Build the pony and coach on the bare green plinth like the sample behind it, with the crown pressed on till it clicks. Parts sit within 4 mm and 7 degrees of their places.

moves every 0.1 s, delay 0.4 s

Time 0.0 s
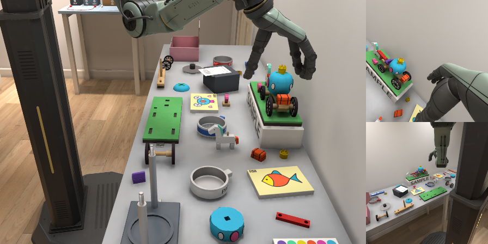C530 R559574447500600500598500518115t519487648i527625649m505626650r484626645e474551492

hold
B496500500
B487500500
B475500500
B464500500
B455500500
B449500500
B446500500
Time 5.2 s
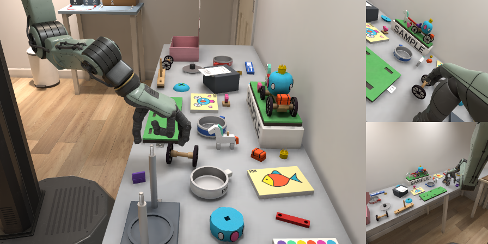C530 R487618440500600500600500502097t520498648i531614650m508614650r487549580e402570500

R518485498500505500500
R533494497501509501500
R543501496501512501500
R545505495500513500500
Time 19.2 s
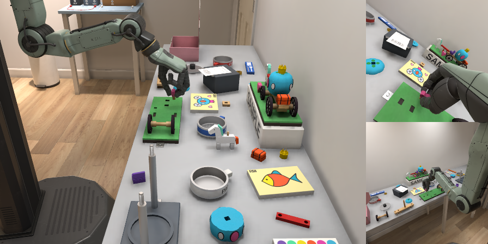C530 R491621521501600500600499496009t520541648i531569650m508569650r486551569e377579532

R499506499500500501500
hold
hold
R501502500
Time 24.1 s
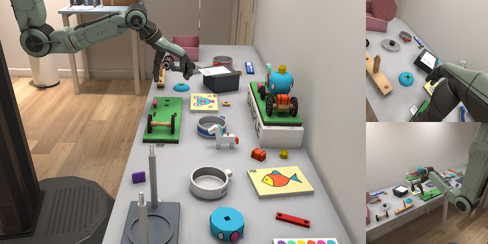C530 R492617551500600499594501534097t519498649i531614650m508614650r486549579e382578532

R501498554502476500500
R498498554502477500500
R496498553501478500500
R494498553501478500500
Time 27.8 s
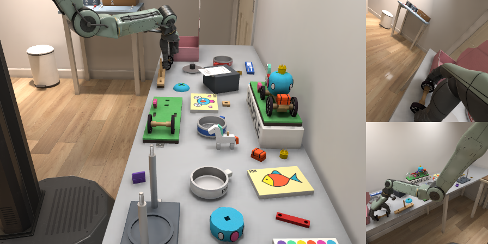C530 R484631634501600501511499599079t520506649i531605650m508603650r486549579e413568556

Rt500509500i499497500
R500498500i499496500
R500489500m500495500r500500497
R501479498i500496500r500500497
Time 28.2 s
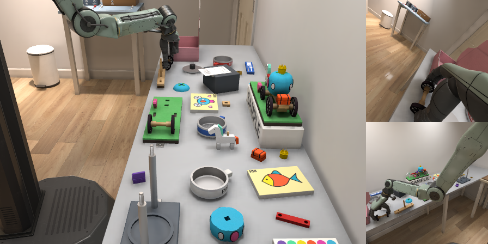C530 R484631634501600501511499599078t520506649i531603650m508602650r486549579e413568556

R503469491500502500500t500508500r500500497
R505465482500505501500r500501497
R512472469500509501500
R519483457499512500500r500501497
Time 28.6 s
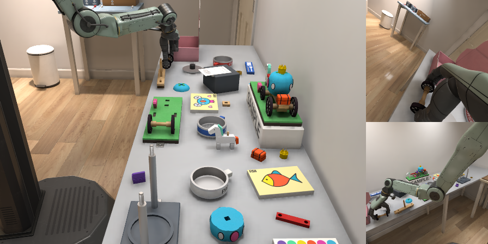C530 R484629634501600501511499599076t520507649i530603650m508602650r486549575e413569556

R522492450499515500500
R521497449500516501500r500501498
R518499448500517501500
R515500447499518500500r500502499
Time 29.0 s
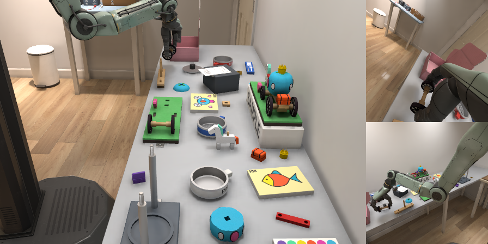C530 R487615626501600501519499598076t520507649i531603650m508602650r486550571e412570552

R512500446499519500500
R510499445499520500500
R507499445499521500500
R505499445499521500500
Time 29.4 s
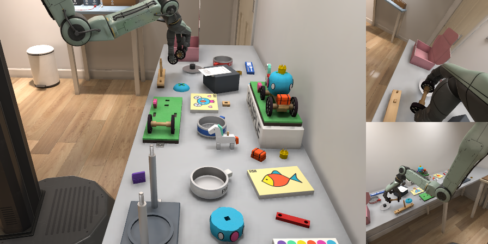C530 R496613600500600501545499589076t520507649i531603650m508602650r486551568e408572544

R503500444499521500500
R500500445499521500500
R497500445499521500500
R495499444499520500500
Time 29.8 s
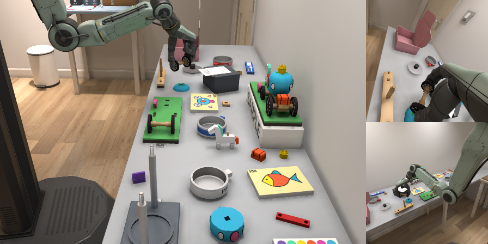C530 R500613576500600501570499572076t520507649i531603650m508602650r486552568e401575537

R493499445499520500500
R491500445499520500500
R487500446499518500500
R484500447499517500500
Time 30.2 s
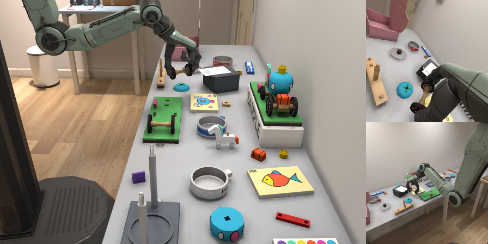C530 R500612555500600501587499550076t520507649i531603650m508602650r486552568e393577533

R481502448498516500500
R480506450498515501500
R483516458499512501500
R489526467499509500500
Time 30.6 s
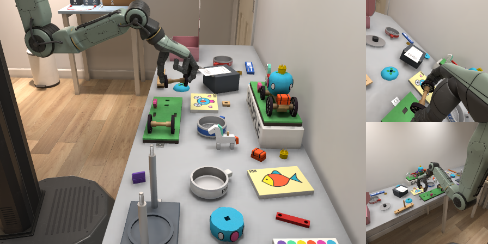C530 R496612531501600501597499523076t520507649i531603650m508602650r486552568e385578531

R494529481499505500500
R498525493
R500514499
R500504500
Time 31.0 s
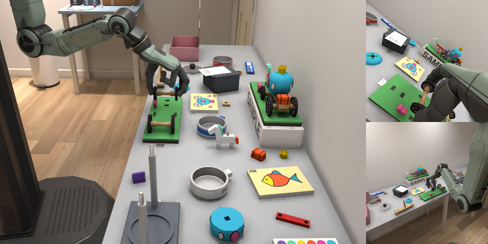C530 R488615510500600501600500501076t520507649i531603650m508602650r486552568e379579531

hold
hold
R501502501
R502505501501499500500
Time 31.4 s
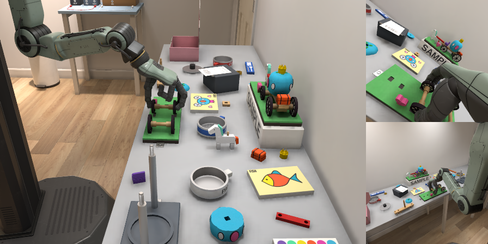C530 R486625505500600500600500496076t520507649i531603650m508602650r486552568e376579532

R502504500
R501503500
R499502500
R498502500
R499502500
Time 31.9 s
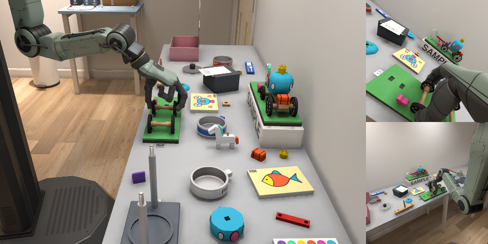C530 R487626505500600500600500497076t520507649i531603650m508602650r486552568e377579532

R500502500
R500502500
hold
hold
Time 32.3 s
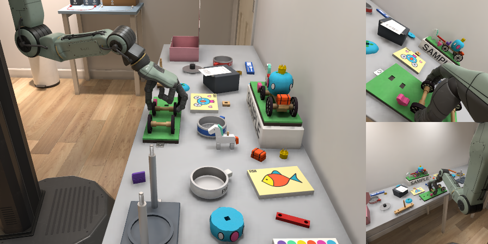C530 R487627505500600501600500497076t520507649i531603650m508602650r486552568e376579532

Rt500506500i500497500m500496499
Rt500502500i500499500m500499500
Rt500499500i500501500m500501500
hold
Rt500499500i500501500m500501500
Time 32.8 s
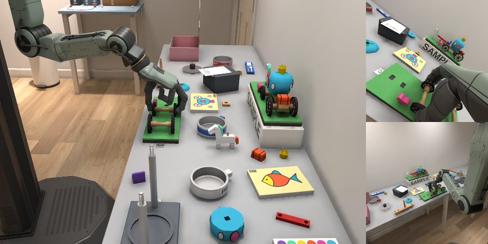C530 R487628505500600501600500497077t520507649i531603650m508603650r486552568e376579532

Rt500499500i500501500m500501500
Rt500497500i500503500m500503500
Rt500495500i500506500m500507500r500498503
Rt500496500r500497507
Rt500499500r500497508
R501498500r500499507
R501491500r500500505
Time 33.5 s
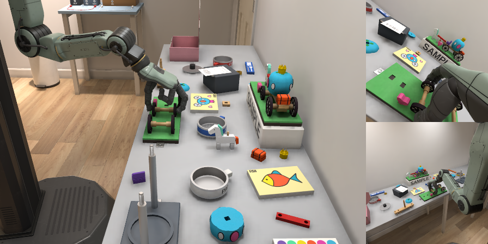C530 R487628505500600501600500497083t519504649i531606650m508606650r486552568e376579532

R500484500r500500503
R499481500
R500481500
R500488500
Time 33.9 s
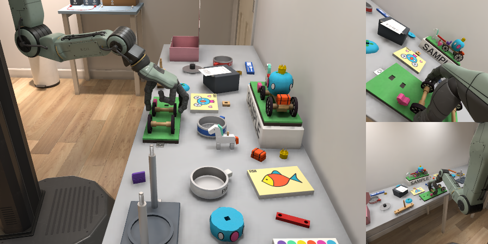C530 R487628505500600501600500497090t519502649i531610650m508611650r487549576e377579532

hold
hold
hold
R500492501t500504500i500497500m500497500
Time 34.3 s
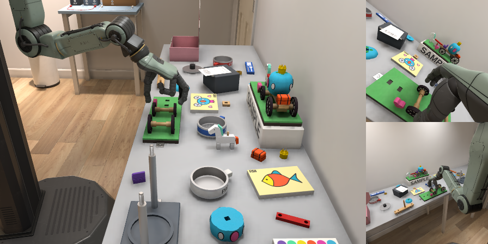C530 R487619505501600500600499497090t519502649i531610650m508611650r487549579e377579531

R500485504t500507500i500493500m500493500
R499484515t500510500i500491500m500490500
R497486528500499501500t500511500i500490500m500489500
R496489539t500511500i500490500m500489500
R496491547t500510500i500489500m500490500
